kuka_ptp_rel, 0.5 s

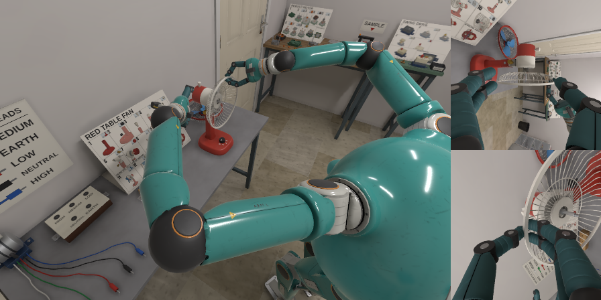R joints 129 40 -93 83 -117 34 81, 675 119 383, 71 54 -44, -54 3 -84, 0, tips 0 -8 145, 12 6 145, -12 7 145. L joints 78 111 -56 107 -39 26 -50, 572 347 379, 75 -52 -40, 19 -42 89, 89, tips 0 54 145, 12 -53 147, -12 -53 146. Torso joints 433. Base. Camera -34 554 796, 60 -36 -71, -50 -87 2

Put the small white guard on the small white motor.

R: PTP_REL {A1 -0.30, A2 0.04, A3 0.01, A4 -0.20, A5 -0.05, A6 -0.23, A7 -0.25}
R: GRIP(0.4)
L: GRIP(89.6)
